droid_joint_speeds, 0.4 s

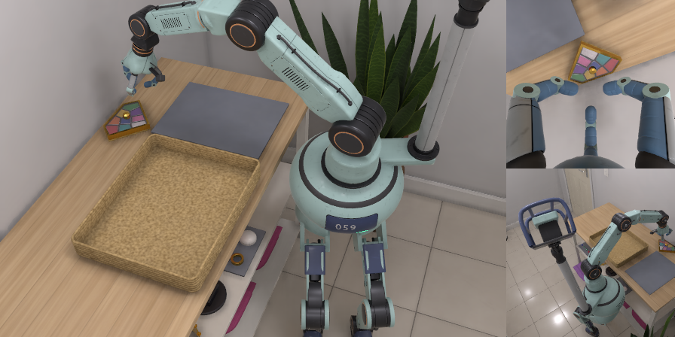R joints 118 45 71 14 50 -49, -333 -622 169, -13 -30 -95, 28 -93 25, 40, tips 0 -28 132, 25 14 133, -24 14 132. Torso joints 183. Base. Camera 1107 -228 1241, -71 -3 -71, 0 100 -4

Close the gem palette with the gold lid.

[0.00, -0.38, 0.74, 0.16, -0.56, -0.17, 0.72, 0.000, 0.000, 0.000, 0.000, 0.000, 0.000, 0.000, 0.000, 0.000, 0.000, 0.000, 0.000, 0.000]
